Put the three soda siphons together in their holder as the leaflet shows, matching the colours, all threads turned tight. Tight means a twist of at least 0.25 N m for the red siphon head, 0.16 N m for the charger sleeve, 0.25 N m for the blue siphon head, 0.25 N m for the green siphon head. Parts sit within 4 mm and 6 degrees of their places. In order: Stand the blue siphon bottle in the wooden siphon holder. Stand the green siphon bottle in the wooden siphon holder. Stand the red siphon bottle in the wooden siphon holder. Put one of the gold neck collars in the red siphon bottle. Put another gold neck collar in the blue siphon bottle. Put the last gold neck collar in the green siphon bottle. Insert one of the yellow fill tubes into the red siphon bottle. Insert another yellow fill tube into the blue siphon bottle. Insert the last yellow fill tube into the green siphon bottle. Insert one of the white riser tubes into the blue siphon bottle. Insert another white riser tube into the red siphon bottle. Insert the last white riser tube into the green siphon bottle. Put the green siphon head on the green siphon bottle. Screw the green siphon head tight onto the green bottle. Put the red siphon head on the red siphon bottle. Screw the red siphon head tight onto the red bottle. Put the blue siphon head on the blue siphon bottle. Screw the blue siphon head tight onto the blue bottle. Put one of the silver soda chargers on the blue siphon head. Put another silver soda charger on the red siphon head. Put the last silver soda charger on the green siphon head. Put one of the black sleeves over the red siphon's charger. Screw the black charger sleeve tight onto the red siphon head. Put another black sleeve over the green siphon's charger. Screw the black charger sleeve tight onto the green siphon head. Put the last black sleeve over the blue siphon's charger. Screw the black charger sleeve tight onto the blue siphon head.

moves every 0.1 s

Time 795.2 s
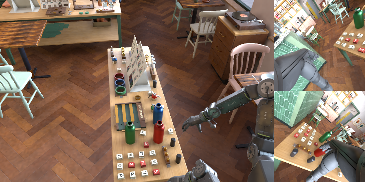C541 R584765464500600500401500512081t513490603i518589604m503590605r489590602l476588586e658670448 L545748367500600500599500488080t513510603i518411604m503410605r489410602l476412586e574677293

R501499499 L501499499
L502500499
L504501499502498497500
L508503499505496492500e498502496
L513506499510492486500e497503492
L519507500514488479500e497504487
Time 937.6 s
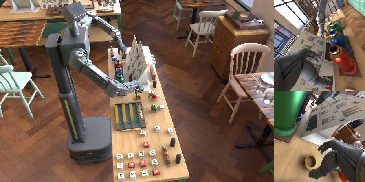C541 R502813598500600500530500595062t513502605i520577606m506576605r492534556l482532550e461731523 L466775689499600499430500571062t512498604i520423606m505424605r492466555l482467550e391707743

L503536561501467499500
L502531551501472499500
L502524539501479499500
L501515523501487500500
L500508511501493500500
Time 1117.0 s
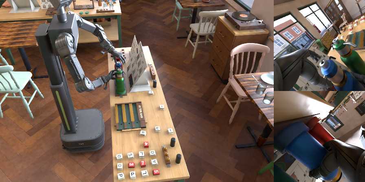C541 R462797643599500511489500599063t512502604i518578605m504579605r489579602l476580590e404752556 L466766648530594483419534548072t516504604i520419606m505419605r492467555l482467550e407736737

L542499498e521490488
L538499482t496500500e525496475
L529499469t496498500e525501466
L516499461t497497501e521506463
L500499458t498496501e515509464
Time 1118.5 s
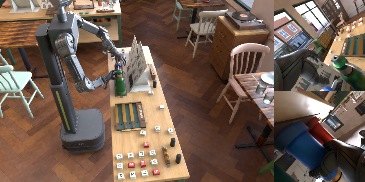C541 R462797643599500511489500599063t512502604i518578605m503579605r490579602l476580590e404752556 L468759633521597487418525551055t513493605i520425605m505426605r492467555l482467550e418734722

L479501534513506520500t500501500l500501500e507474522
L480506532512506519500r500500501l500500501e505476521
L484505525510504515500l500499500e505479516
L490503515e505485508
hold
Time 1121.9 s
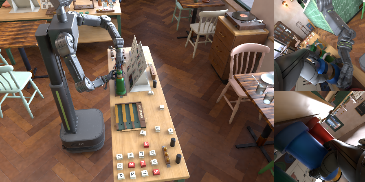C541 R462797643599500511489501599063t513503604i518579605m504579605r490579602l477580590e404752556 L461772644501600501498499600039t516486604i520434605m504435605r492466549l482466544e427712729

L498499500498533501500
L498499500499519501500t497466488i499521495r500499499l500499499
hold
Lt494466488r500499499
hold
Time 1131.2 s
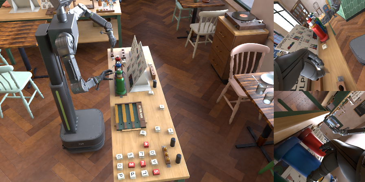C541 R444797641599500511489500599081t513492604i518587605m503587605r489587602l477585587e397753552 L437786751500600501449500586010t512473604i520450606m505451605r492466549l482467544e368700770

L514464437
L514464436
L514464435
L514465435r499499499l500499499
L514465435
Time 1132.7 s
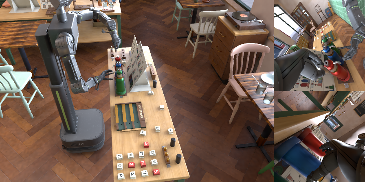C541 R444797641599500511489500599081t513492604i518587605m503587605r489587602l477585587e396753552 L454746675500600500450500586010t512473604i520450606m505451605r491465547l482465543e401704759

L515481431
L515487430
L514495431
L513501436
L509509450
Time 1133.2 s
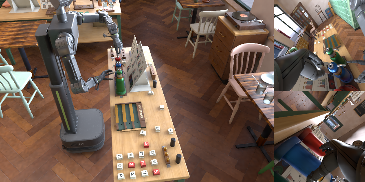C541 R444797641599500511489500599081t513492604i518587605m503587605r489587602l477585587e396753552 L460743649500600501450499586010t512473604i520450606m505451605r491465547l482465543e422705741

L506514467
L502513483
L500508493
hold
Lt504484495i498512496r500499499
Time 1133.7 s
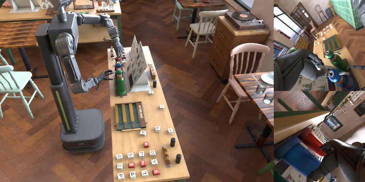C541 R444797641599500511489500599081t513492604i518587605m503587605r489587602l477585587e396753552 L461747642500600500450500586010t512473604i520450606m505451605r491465547l482465543e426708733

hold
hold
L498500502499500500500
L497501503498500501500m500505498
L497501503
L498501502498500501500
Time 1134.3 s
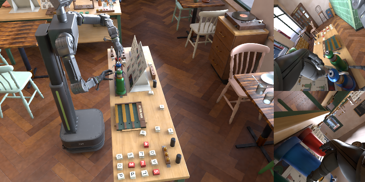C541 R444797641599500511489500599081t513492604i518587605m503587605r489587602l477585587e396753552 L461747643499600499450501586010t513473605i521451606m505451605r491464547l482465543e426709734

L499503501
L499505501
L499508500
L499509500
L499510500e500502499
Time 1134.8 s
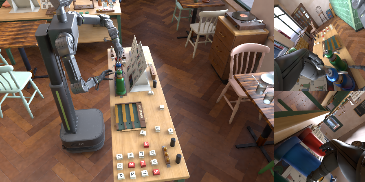C541 R444797641599500511489500599081t513492604i518587605m503587605r489587602l477585587e396753552 L461750643499600498449501586010t513473605i521451606m505451605r491464547l482465543e425710735

L498510500
L498509500
L499508501
hold
L499502500
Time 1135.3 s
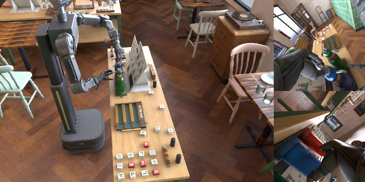C541 R444797641599500511489500599081t513492604i518587605m503587605r489587602l477585587e396753552 L461753643499600498450501586010t513473605i521451606m505451605r491464547l482465543e424711735

hold
hold
hold
Lt501492498i498506498m500502499
Lt501500500i500501500m500501500
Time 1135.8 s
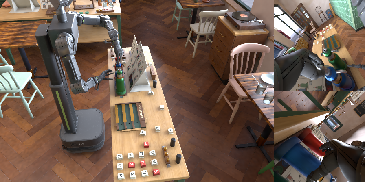C541 R444797641599500511489500599081t513492604i518587605m503587605r489587602l477585587e396753552 L461753643499600498450501586011t512474605i521450606m505451605r491464547l482465543e424711735

Lt500501500i500499500m500499500
Lt500501500i500498500m500498500
Lt500501500i500498500m500497500
Lt500502500i500497500m500497500
Lt500508500i499490499m500492500r500501503l500501503
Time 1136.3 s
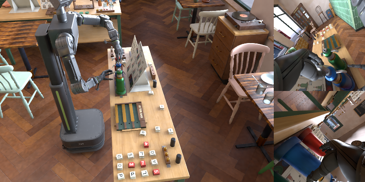C541 R444797641599500511489500599081t513492604i518587605m503587605r489587602l477585587e396753552 L461753643499600498450501586017t512477605i521447607m505447605r491464547l482465543e424711735

Lt500506500i499492499
Lt500503500i499495499r500502506l500501505
Lm501498500r500501503
hold
Lr500500502l500500501
L499493500r500501502l500500501
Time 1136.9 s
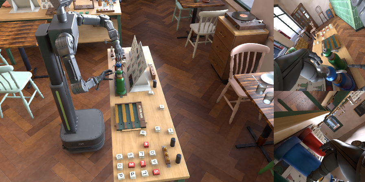C541 R444797641599500511489500599081t513492604i518587605m503587605r489587602l477585587e396753552 L461753643499600498450502586028t512481605i520440605m505441605r492466553l481466548e424711735

L499482500r500500502
L498471506500498500500r500500502l501500501
L495464516500495500500
L492470531500490500500
L489487548501485500500l500501501
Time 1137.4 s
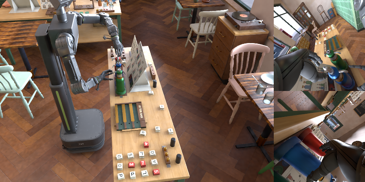C541 R444797641599500511489500599081t513492604i518587605m503587605r489587602l477585587e396753552 L460744647499600497446502584028t512481605i520440605m506440605r492466555l482467549e423707738

L486504560501481500500
L485517566501478500500
L484523567500477500500e446501544
L484527567500478500500e443498541
L484528567501478501500
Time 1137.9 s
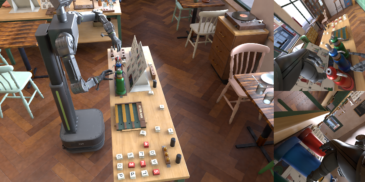C541 R444797641599500511489500599081t513492604i518587605m503587605r489587602l477585587e396752552 L455749672500600497424502565028t512481605i520440605m506440605r492466556l482467550e405707756

L485528567501478501500
L485528566501478500500
L485528566501478500500
L484528566501478500500
L484528566501478500500
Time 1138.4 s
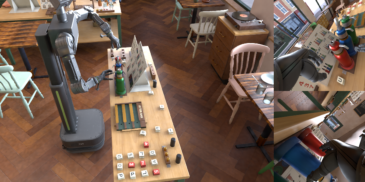C541 R444797641599500511489500599081t513492604i518587605m503587605r489587602l477585587e397753552 L450760698501600498408502540028t512481605i520440605m506440605r492466556l482467550e382704767

L484528566501478500500
L485528566501478500500
L485528566501478500500
L485528566501478501500
L485528566501478501500
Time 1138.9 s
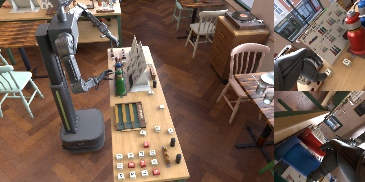C541 R444797641599500511489500599081t513492604i518587605m503587605r489587602l477585587e397753552 L445772725501600498401501510028t512481605i520440605m506440605r492466556l482467550e367698770

L485528566501478501500
L485528566501478500500
L485528566501478500500
L484527566501477500500
L484527566501477500500
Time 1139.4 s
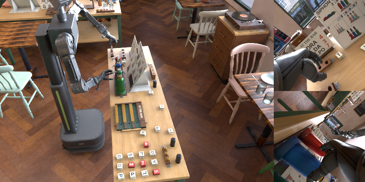C541 R444797641599500511489500599081t513492604i518587605m503587605r489587602l477585587e397753552 L440783751501600498402500480028t512481605i520440605m506440605r492466556l482467550e361695771

L484528566501478500500
L485528566501478500500
L486527565501478500500
L486526562501479500500
L488524554501481500500
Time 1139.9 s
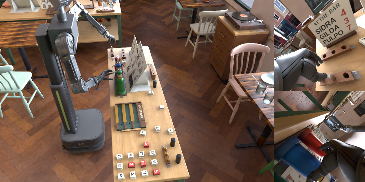C541 R444797641599500511489500599081t513492604i518587605m503587605r489587602l477585587e397753552 L434794777501600499412500452028t512481605i520440605m506440605r492466556l482467550e361697770

L490521541501486501500
L494516527501490501500
L497509514
hold
hold
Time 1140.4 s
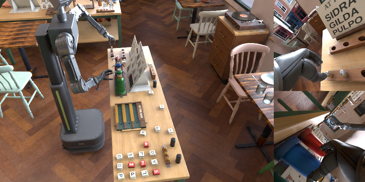C541 R444797641599500511489500599081t513492604i518587605m503587605r489587602l477585587e397753552 L432801789500600499420500441028t512481605i520440605m506440605r492466556l482467550e363701770

hold
hold
L496507498501500499500
L493516497
L492522497e508512498
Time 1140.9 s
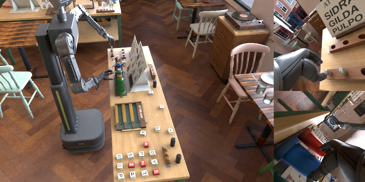C541 R444797641599500511489500599081t513492604i518587605m503587605r489587602l477585587e397753552 L431804789501600500420501440028t512481605i520440605m506440605r492466556l482467550e364702770

L495524498501500500500
L497521498
L498517499
L499510499
hold
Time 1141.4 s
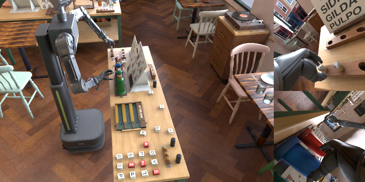C541 R444797641599500511489500599081t513492604i518587605m503587605r489587602l477585587e397753552 L430811789500600501420501440028t512481605i520440605m506440605r492466556l482467550e367707769

hold
Lt500496500i500503500m500503500
Lt500493500i500505500m500505500
Li500505500m500505500
L499499499t500494500i500505500m500505500
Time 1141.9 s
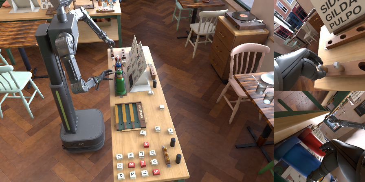C541 R444797641599500511489500599081t513492604i518587605m503587605r489587602l477585587e397753552 L430811789500600501420501440017t513475605i520445605m506445605r492466556l482467550e367707769

Lt500494500i500505500m500505500
Lt500494500i500505500m500505500
Lt500499499i500501500m500503500
Lt501492498i499503499m500502499l501500499
Lt501486495i499506498m499504497r500500498l501500498
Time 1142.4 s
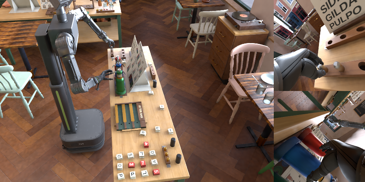C541 R444797641599500511489500599081t513492604i518587605m503587605r489587602l477585587e397753552 L430811789500600501420501440012t512473605i520447606m506449606r492466555l482467550e367707769

Lt502482493i499508497m499506496
L499497499t502484494r500500497l501500498
L499487499t502485495i498509497m500507498l501500498
L499475499i498510497r500500498
L499462498r500500498l500500498
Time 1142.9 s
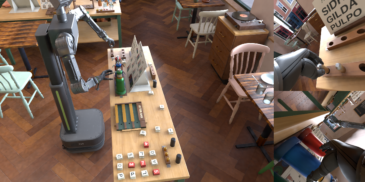C541 R444797641599500511489500599081t513492604i518587605m503587605r489587602l477585587e397753552 L430807789500600501420501440010t512471604i521448605m505449605r492467552l483467547e366705769

L500453496500501500500
L502450485500505500500m500506497r500500498l500500498
L505453472500511500500
L509459456500517500500r500500498l500499498
L513465445500522500500
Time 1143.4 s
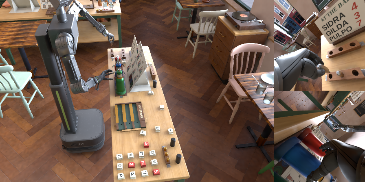C541 R444797641599500511489500599081t513492604i518587605m503587605r489587602l477585587e397753552 L432789780500600501413501450010t512471605i521448605m505450605r492467549l482467544e359694771

L515468437499525500500
L515470434499526500500r500499499l500499499
L515471433499527500500
L515471433500527500500
L515471433500527500500
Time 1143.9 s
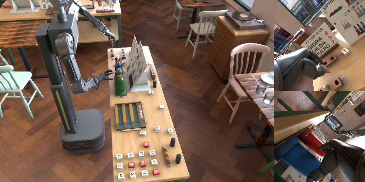C541 R444797641599500511489500599081t513492604i518587605m503587605r489587602l477585587e397753552 L438778755500600501401501483010t512471605i521448605m505450605r492466548l482466543e357691771

L515471432500527500500r500499499l500499500
L515471432499527500500
L515471432499527500500
L515471433499527500500
L515471433500527500500t503484495r499499500
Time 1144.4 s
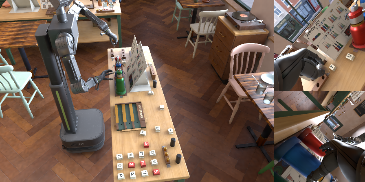C541 R444797641599500511489500599081t513492604i518587605m503587605r489587602l477585587e397753552 L444767729500600501402500519010t512471605i521448605m505450605r492465547l482465543e362694771

L515471433500526500500
L515471433500526500500e539519495
L515471433500526500500e545516493
L514471433500527500500e550516489
L514471433500527500500
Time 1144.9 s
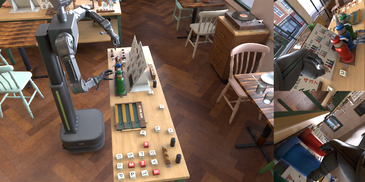C541 R444797641599500511489500599081t513492604i518587605m503587605r489587602l477585587e396753552 L450756703501600501415500552010t513471605i521448606m505450605r491464547l482465543e377701769

L514471433499527500500
L515471433499526500500
L515472434500526500500
L514475435500525500500
L512480440500524500500
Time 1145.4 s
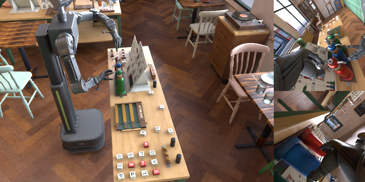C541 R444797641599500511489500599081t513492604i518587605m503587605r489587602l477585587e396753552 L457746677500600501438499579010t513471605i521448606m505450605r491464547l482465543e400707759

L509494455500518500500
L505507473
L501511487i497510496m500505498
L499508495499502499500
hold
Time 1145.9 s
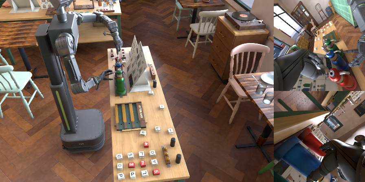C541 R444797641599500511489500599081t513492604i518587605m503587605r489587602l477585587e396753552 L459747667501600501449499586010t513471605i520448605m505450605r491464547l482465543e410709751

hold
L499500500
hold
hold
L498500503498500499500
L497501505497500498500
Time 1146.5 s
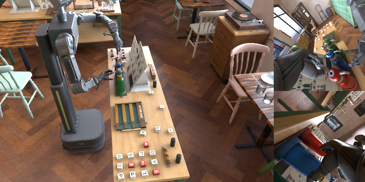C541 R444797641599500511489500599081t513492604i518587605m503587605r489587602l477585587e396753552 L459747668501600500449501586010t513471605i520448605m505450605r491464547l482465543e409710752

L497501505
hold
L499502501
L499504500
L499507500e500499500
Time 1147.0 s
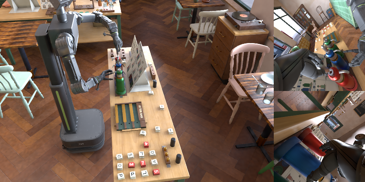C541 R444797641599500511489500599081t513492604i518587605m503587605r489587602l477585587e396753552 L458749669503600498449503586010t513471605i520448605m505450605r491464547l482465543e407710753

L499508500
L499509500
L499510500
L499509499
L499508499
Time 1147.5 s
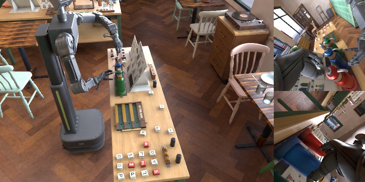C541 R444797641599500511489500599081t513492604i518587605m503587605r489587602l477585587e396753552 L458752669502600498449503586010t513471605i520448605m505450605r491464547l482465543e407711753

hold
hold
hold
Lt501484494i498510497
hold
hold
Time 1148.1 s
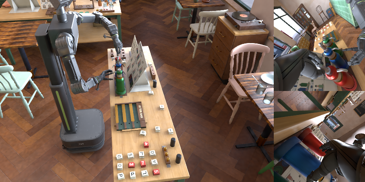C541 R444797641599500511489500599081t513492604i518587605m503587605r489587602l477585587e396753552 L458753669503600498449503586010t512471605i520447605m505449605r491464547l482465543e407712753

Lt501492498i499505499m500503499
Lt501500500i500501500m500501500
Lt500501500i500499500m500499500
Lt500501500i500499500m500498500
L499500500t500502500i500498500m500497500
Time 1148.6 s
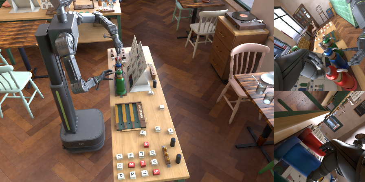C541 R444797641599500511489500599081t513492604i518587605m503587605r489587602l477585587e396753552 L458753669503600498449503586014t512473605i520446606m505448605r491464547l482465543e407712753

Lt500503500i500497500m500497500
Lt500509500i500493500m500493500r500500501l500502502
Lt500507499i500495499r500502505l500501502
Li500498499m500496500l501502504
Lt500501500r500501503l500500503
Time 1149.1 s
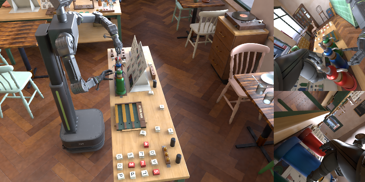C541 R444797641599500511489500599081t513492604i518587605m503587605r489587602l477585587e396753552 L458753669503600498449503586028t512481604i520440605m505441605r491466551l482466545e407712753

Lr500500502l500500502
Ll500500501
L499493500r500500502l500500501
L499482500l500500501
L498471505r500500502l500500501
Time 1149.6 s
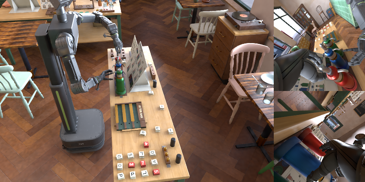C541 R444797641599500511489500599081t513492604i518587605m503587605r489587602l477585587e396753552 L458751669503600498449503586028t512481605i520440605m505440605r491466554l481466548e407711753

L495464515l501500501
L491472530
L487489546
L485509557500500501500l500500501
L484523562
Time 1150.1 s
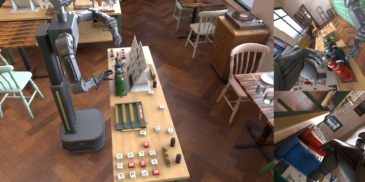C541 R444797641599500511489500599081t513492604i518587605m503587605r489587602l477585587e396753552 L455745684503600498449503586028t512481605i520440605m505440605r491466555l482467549e397705761

L484530563
L484534563l500501500
L484535562501500501500
L484536562
L484536562
